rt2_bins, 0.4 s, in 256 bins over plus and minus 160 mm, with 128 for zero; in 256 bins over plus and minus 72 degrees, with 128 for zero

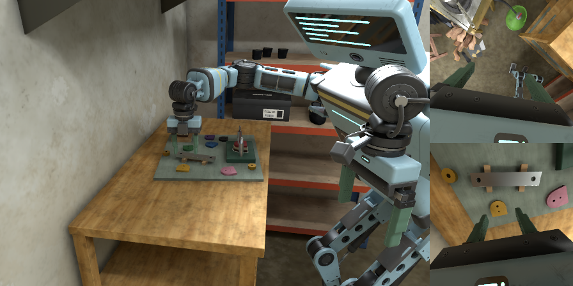R 624 -248 84, -1 0 -100, -95 33 1, 59. L 429 418 243, 0 0 -100, 0 -100 0, 110. Base. Camera 786 801 575, -23 -89 -40, -97 25 0

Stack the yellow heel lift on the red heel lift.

0 135 131 108 128 128 127 118 128 128 128 128 128 128 0 128 128 128
